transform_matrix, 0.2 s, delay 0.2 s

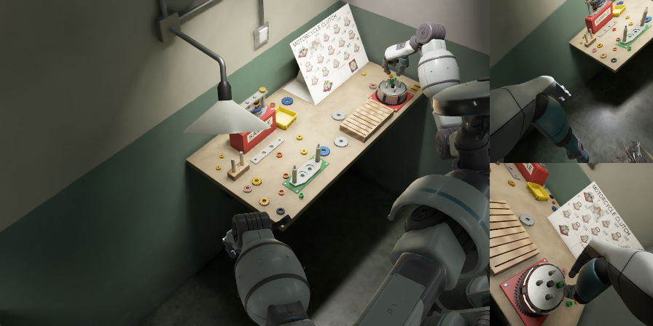R 672 -697 123, 5 -20 -98, 94 34 -2, 9, tips 21 37 153, 24 79 155, 9 55 93. L 442 450 235, -25 5 -97, -95 17 25, 119, tips 22 14 152, 30 -130 154, 6 -130 154. Base. Camera -99 938 1428, 50 -46 -73, -73 -68 -6
right matrix: -0.340 0.939 0.054 0.672 0.917 0.344 -0.202 -0.697 -0.208 -0.020 -0.978 0.123; gripper: 0.009; thumb: 0.021 0.037 0.153; index: 0.024 0.079 0.155; middle: 0.009 0.055 0.093
left matrix: -0.179 -0.953 -0.246 0.442 -0.984 0.173 0.045 0.450 0.000 0.250 -0.968 0.235; gripper: 0.119; thumb: 0.022 0.014 0.152; index: 0.030 -0.130 0.154; middle: 0.006 -0.130 0.154
base: 0.000 0.000 0.000

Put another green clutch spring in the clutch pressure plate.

right matrix: -0.341 0.939 0.050 0.672 0.917 0.344 -0.201 -0.697 -0.206 -0.022 -0.978 0.126; thumb: 0.022 0.037 0.153; index: 0.024 0.078 0.155
left matrix: -0.179 -0.953 -0.246 0.443 -0.984 0.173 0.045 0.450 0.000 0.251 -0.968 0.234
